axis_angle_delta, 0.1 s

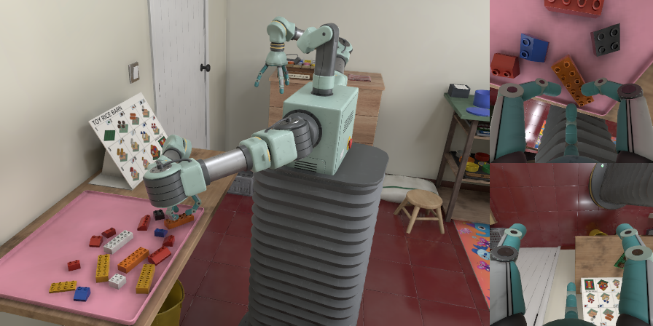R 327 -428 331, 0 0 -100, 35 94 0, 142, tips 0 -82 147, 71 41 147, -71 41 147. L 394 252 40, -1 0 -100, 88 -47 0, 34, tips 0 25 133, 22 -13 132, -21 -12 132. Base. Camera -251 1230 777, 36 -83 -42, -91 -41 3

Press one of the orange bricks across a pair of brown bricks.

right position: 0.0 0.0 0.0; rotation: -0.95 -0.32 -0.02 0.1
left position: 0.1 0.0 -1.4; rotation: 0.12 -0.48 -0.87 0.2; gripper: 3.3; thumb: 0.0 0.0 0.0; index: 0.0 0.0 0.0; middle: 0.0 0.0 0.0
base: 0.0 0.0 0.0
